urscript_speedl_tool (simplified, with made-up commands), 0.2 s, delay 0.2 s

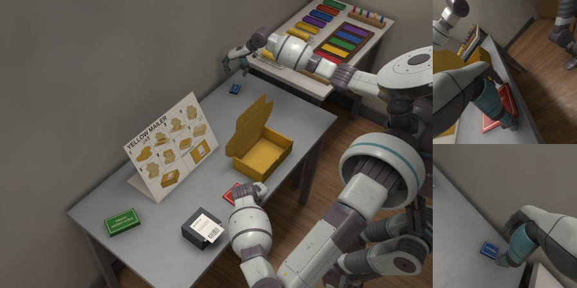R 99 1402 1744, 1 100 0, -94 1 34, 68, tips 21 14 153, 30 102 155, 6 103 154. L 147 1508 1001, -19 97 15, -62 0 -78, 75, tips 21 7 154, 21 -122 155, 9 -54 88. Base. Camera 1528, 0 75 66, 100 0 0

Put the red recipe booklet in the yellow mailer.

right: speedl(in_tool([0.000, 0.000, 0.000, 0.00, 0.00, 0.00]), a=5)
right: rq_move(109)
right: set_thumb([0.000, 0.000, 0.000])
right: set_index([0.000, 0.000, 0.000])
right: set_middle([0.000, 0.000, 0.000])
left: speedl(in_tool([0.000, 0.000, 0.000, 0.00, 0.00, 0.00]), a=5)
left: rq_move(76)
left: set_thumb([0.000, 0.000, 0.000])
left: set_index([0.000, -0.008, -0.003])
left: set_middle([0.000, 0.001, 0.005])
set_base([0.000, 0.000, 0.00])
